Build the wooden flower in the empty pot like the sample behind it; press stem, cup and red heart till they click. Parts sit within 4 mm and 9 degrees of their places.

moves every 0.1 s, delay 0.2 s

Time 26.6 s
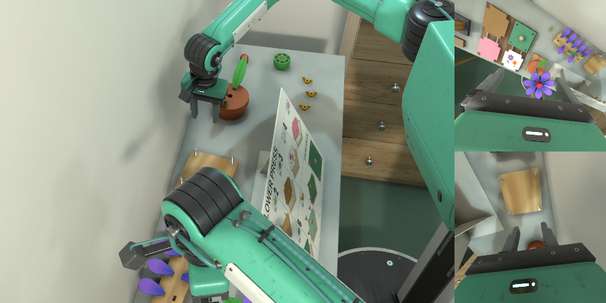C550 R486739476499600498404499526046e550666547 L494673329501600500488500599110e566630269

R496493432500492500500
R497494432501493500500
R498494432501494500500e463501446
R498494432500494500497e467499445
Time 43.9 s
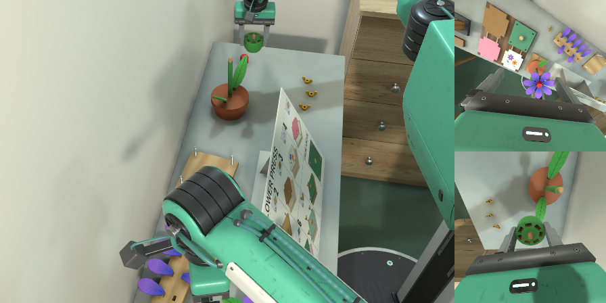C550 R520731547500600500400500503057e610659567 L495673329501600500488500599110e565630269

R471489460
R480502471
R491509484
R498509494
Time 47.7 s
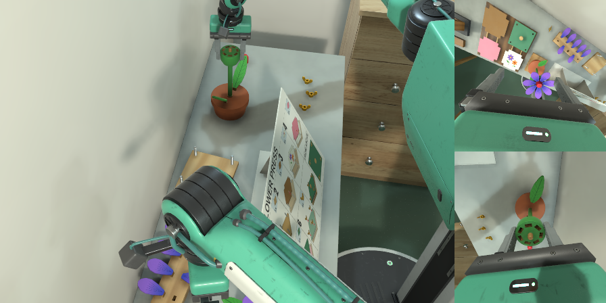C550 R503732532500600500400500502057e590661565 L494673329501600500488500599110e566630269

hold
hold
R501495499
R501485499
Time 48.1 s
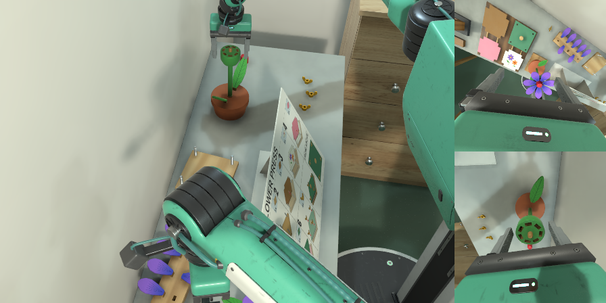C550 R503730532499600500400499502078e590661565 L495673329501600500488500599110e566630269

R501479502
R502482507
R503495517500501500495
R504512531
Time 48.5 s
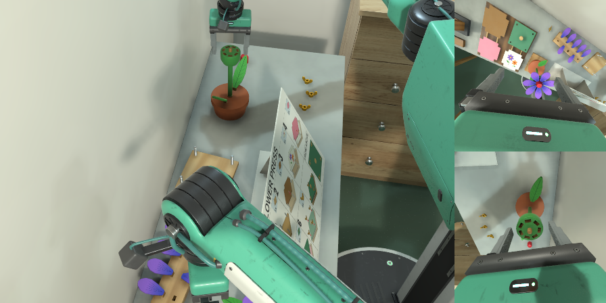C550 R503726532500600500400500502078e590661565 L494673329501600500488500599110e565630269

R507527543500501500493
R509538549
R512543551500500500495
R514544551
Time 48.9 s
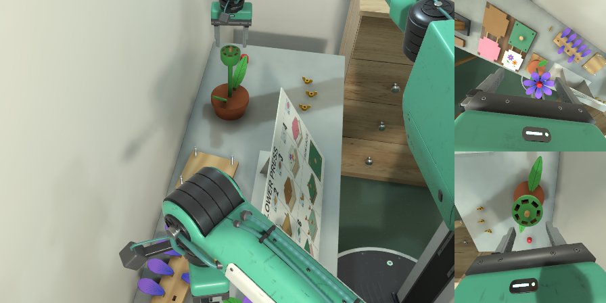C550 R504730544500600500400500503066e594660566 L494673329501600500488500599110e565630269

R515544551501499501495
R515543551501499501500
R515542551
R514541550500499500500
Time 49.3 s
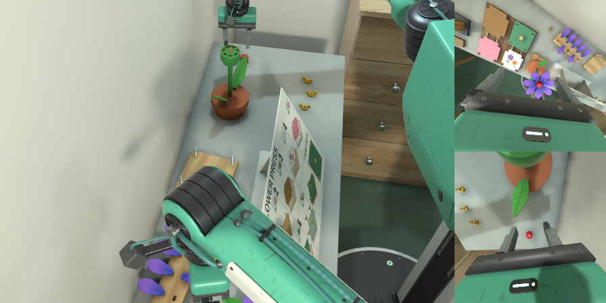C550 R508746563500600499400500503056e597660566 L495673329501600500488500599110e565630269

R512537542
R509531531
R505523517
R503514507
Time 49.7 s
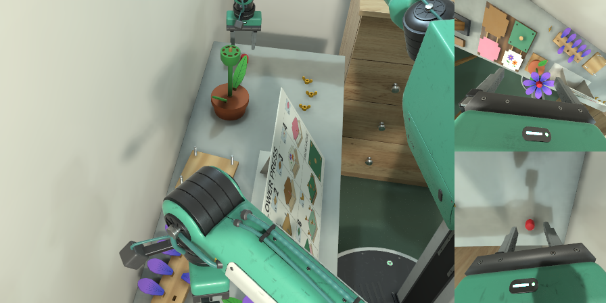C550 R514766586500600499400500501056e592663566 L494673329501600500488500599110e565630269

R502506501
R501501500
hold
R501499499
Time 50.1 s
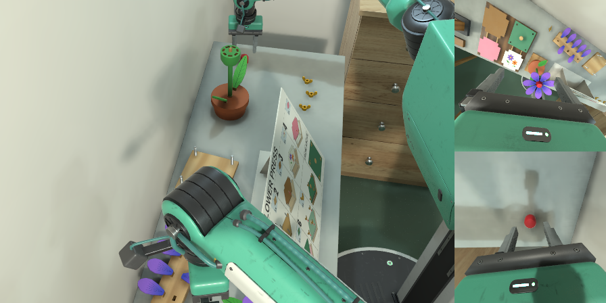C550 R515773591500600499400500501056e589665565 L494673329501600500488500599110e566630269

hold
hold
R501506498501500500500
R500514497
R500519497
